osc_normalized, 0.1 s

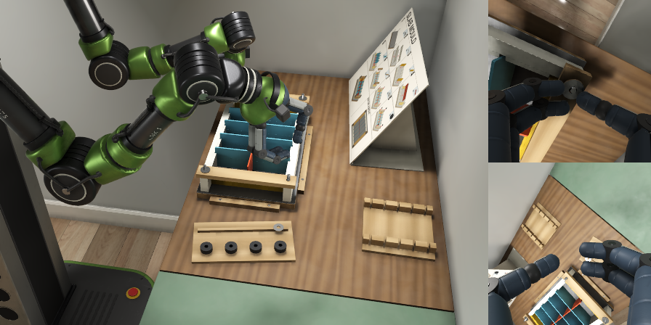R 678 -168 1197, 46 2 -89, -65 -67 -36, 21, tips 0 -19 130, 12 18 131, -12 19 131. L 467 389 952, -1 2 -100, -33 94 3, 9, tips 0 16 130, 12 -14 130, -12 -7 129. Base. Camera 730 -963 1833, -13 75 -64, 99 17 0

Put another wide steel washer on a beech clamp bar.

[0.000, 0.000, 0.000, 0.000, 0.000, 0.000, 0.67, 0.000, 0.000, 0.000, 0.000, 0.000, 0.000, 0.000, 0.000, 0.000, 0.000, 0.000, -0.018, 0.000, 0.000, 0.000, 1.00, 0.000, 0.000, 0.000, 0.000, 0.000, 0.000, 0.000, 0.000, 0.000, 0.000, 0.000, 0.000]
